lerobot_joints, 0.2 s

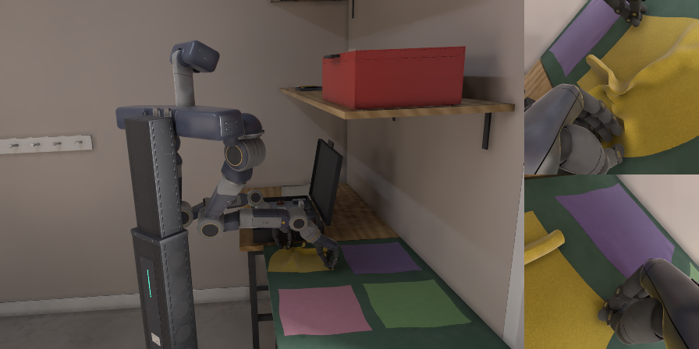R joints 85 -29 -43 107 -8 -47 -17, 379 -314 16, 3 -2 -100, 86 -51 4, 0, tips 12 48 121, 21 45 124, 3 50 126, -12 47 122, -28 49 110. L joints -28 11 -7 82 21 -58 -33, 402 -90 15, 3 -3 -100, -46 89 -4, 9, tips 14 -36 123, 21 -61 125, 4 -60 125, -12 -61 122, -27 -63 109. Torso joints 661. Base. Camera -797 -1079 721, 72 65 -25, 67 -74 -4
{"right_j1.pos": 84.5, "right_j2.pos": -28.6, "right_j3.pos": -43.4, "right_j4.pos": 106.5, "right_j5.pos": -8.4, "right_j6.pos": -47.3, "right_j7.pos": -16.9, "right_grip.pos": 0, "right_thumb_x.pos": 11.8, "right_thumb_y.pos": 48.3, "right_thumb_z.pos": 121.1, "right_index_x.pos": 20.7, "right_index_y.pos": 44.8, "right_index_z.pos": 123.7, "right_middle_x.pos": 3.2, "right_middle_y.pos": 50.0, "right_middle_z.pos": 125.8, "right_ring_x.pos": -12.5, "right_ring_y.pos": 46.8, "right_ring_z.pos": 122.0, "right_little_x.pos": -28.0, "right_little_y.pos": 49.4, "right_little_z.pos": 109.6, "left_j1.pos": -28.2, "left_j2.pos": 10.6, "left_j3.pos": -6.6, "left_j4.pos": 82.3, "left_j5.pos": 21.2, "left_j6.pos": -58.3, "left_j7.pos": -33.4, "left_grip.pos": 10, "left_thumb_x.pos": 13.6, "left_thumb_y.pos": -35.8, "left_thumb_z.pos": 123.5, "left_index_x.pos": 21.1, "left_index_y.pos": -60.5, "left_index_z.pos": 125.5, "left_middle_x.pos": 4.3, "left_middle_y.pos": -59.7, "left_middle_z.pos": 125.4, "left_ring_x.pos": -12.3, "left_ring_y.pos": -61.3, "left_ring_z.pos": 121.9, "left_little_x.pos": -27.2, "left_little_y.pos": -63.2, "left_little_z.pos": 109.4, "t1.pos": 660.8, "forward.pos": 0.0, "left.pos": 0.0, "turn_left.pos": 0.0}

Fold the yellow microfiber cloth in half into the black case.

{"right_j1.pos": 84.6, "right_j2.pos": -25.6, "right_j3.pos": -42.3, "right_j4.pos": 105.9, "right_j5.pos": -5.5, "right_j6.pos": -48.9, "right_j7.pos": -17.9, "right_grip.pos": 0, "right_thumb_x.pos": 20.7, "right_thumb_y.pos": 83.9, "right_thumb_z.pos": 98.1, "right_index_x.pos": 18.6, "right_index_y.pos": 24.0, "right_index_z.pos": 111.6, "right_middle_x.pos": 5.0, "right_middle_y.pos": 35.6, "right_middle_z.pos": 118.1, "right_ring_x.pos": -12.5, "right_ring_y.pos": 46.8, "right_ring_z.pos": 122.0, "right_little_x.pos": -27.9, "right_little_y.pos": 49.4, "right_little_z.pos": 109.6, "left_j1.pos": -28.9, "left_j2.pos": 8.4, "left_j3.pos": -7.1, "left_j4.pos": 84.0, "left_j5.pos": 20.5, "left_j6.pos": -57.9, "left_j7.pos": -32.2, "left_grip.pos": 13, "left_thumb_x.pos": 15.6, "left_thumb_y.pos": -32.4, "left_thumb_z.pos": 125.5, "left_index_x.pos": 21.1, "left_index_y.pos": -60.2, "left_index_z.pos": 125.6, "left_middle_x.pos": 4.3, "left_middle_y.pos": -59.1, "left_middle_z.pos": 125.0, "left_ring_x.pos": -12.3, "left_ring_y.pos": -61.6, "left_ring_z.pos": 121.9, "left_little_x.pos": -27.1, "left_little_y.pos": -63.1, "left_little_z.pos": 109.4, "t1.pos": 660.4, "forward.pos": -0.1, "left.pos": 0.0, "turn_left.pos": 0.0}
